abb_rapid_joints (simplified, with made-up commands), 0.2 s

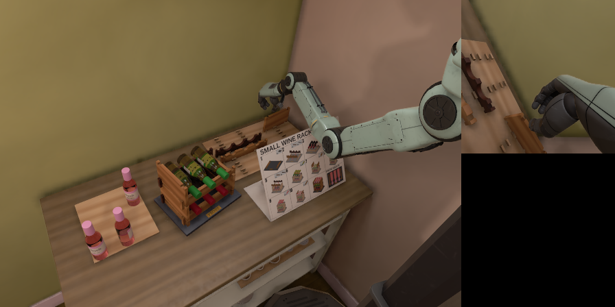R joints 0 34 67 8 -59 -42, 819 25 175, 20 -27 -94, 83 56 2, 22, tips 19 35 149, 31 76 150, 8 76 150, -13 48 79. Torso joints 833. Base. Camera -248 585 1012, 67 -24 -70, -29 -96 6
MoveAbsJ [-0.4,33.8,66.5,7.6,-58.6,-41.6], v10, fine, tool0;
g_MoveTo 21.7;
Set_thumb [19.2,35.5,149.0];
Set_index [30.8,76.3,149.8];
Set_middle [8.1,76.3,150.1];
Set_ring [-13.0,48.1,79.4];
Set_torso [833.3];
Set_base [0.0,0.0,0.0];

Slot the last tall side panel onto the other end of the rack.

MoveAbsJ [1.4,36.9,57.8,3.7,-50.8,-36.2], v300, fine, tool0;
g_MoveTo 21.6;
Set_thumb [19.2,35.6,149.0];
Set_index [30.8,76.5,149.8];
Set_middle [8.1,76.4,150.0];
Set_ring [-13.0,48.0,79.4];
Set_base [-0.1,0.0,0.0];
